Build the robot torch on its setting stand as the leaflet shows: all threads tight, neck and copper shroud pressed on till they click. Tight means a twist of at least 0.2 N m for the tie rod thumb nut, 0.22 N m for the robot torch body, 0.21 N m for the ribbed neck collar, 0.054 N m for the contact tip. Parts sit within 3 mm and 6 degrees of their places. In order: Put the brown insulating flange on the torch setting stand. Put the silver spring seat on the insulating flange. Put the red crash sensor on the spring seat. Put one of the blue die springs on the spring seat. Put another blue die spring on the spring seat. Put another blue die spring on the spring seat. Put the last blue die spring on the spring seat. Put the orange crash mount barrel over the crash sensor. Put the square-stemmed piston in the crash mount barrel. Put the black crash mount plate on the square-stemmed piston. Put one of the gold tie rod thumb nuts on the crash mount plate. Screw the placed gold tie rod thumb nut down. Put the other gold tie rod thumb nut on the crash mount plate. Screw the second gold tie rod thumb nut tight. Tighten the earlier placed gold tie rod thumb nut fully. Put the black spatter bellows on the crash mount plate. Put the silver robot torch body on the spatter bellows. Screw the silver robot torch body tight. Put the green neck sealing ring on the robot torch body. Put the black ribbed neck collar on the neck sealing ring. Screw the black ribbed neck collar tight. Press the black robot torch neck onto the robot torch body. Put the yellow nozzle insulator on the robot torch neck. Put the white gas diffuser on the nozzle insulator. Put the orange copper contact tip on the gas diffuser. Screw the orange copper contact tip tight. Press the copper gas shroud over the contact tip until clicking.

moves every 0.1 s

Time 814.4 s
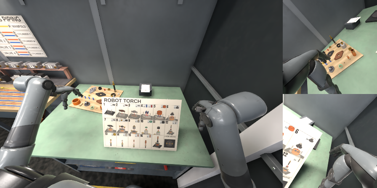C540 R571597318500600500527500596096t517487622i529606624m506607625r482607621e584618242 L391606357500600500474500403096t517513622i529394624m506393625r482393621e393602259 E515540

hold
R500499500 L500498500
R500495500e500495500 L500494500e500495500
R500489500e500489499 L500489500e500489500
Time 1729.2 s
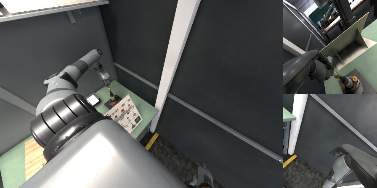C551 R576677242500600500564500576096t517487622i529606623m506607625r482607621e521602150 L429641386503600498425504566000t519454621i524446624m506457619r486457557e415574322 E540552

L502501500500517500500
L502501500499516501500i499510496
L501501500499514501500
L501501500500511500500e506496506
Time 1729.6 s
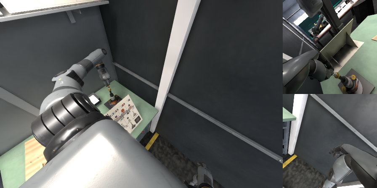C551 R576677242500600500564500576096t517487622i529606623m506607625r482607621e521602150 L429641386503600497442504582000t519453621i524447624m506458619r486457557e420574325 E540552

L502501499500508500500
hold
hold
L501499499t501487494
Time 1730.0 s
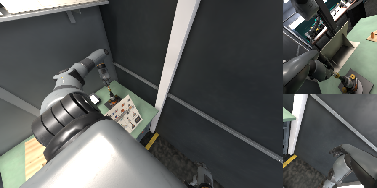C551 R576677242500600500564500576096t517487622i529606623m506607625r482607621e521602150 L429641386503600497448504585000t518453621i524445625m506458619r486457557e421573327 E540552

L501497499
L501496499e497493499
L502494499e497492500
L502492499e497493500
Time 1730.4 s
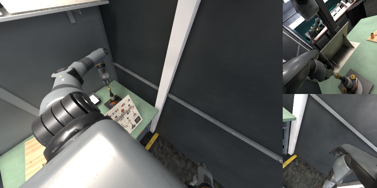C551 R576678242500600500564500576096t517487622i529606623m506607625r482607621e521602150 L429640386502600497448504585000t518453621i524444625m506458619r486457557e420571326 E540552

L501493499500501500500t501489495i499510496m500499501e497492499
L500495499t500494497i499508497m500497502
L500496500t500493497
Lt501492497i499509497r500500501
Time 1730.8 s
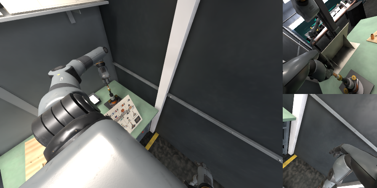C551 R576678242500600500564500576096t517487622i529606623m506607625r482607621e520602150 L429638386502600497449504586000t518453621i524444625m506458619r486457557e418569327 E540552

Lt501491497m500498502
Lt501490496i499510496m500499501
Lt501489495i499511496
L500499499t500494497i499508497m500496502r500501501
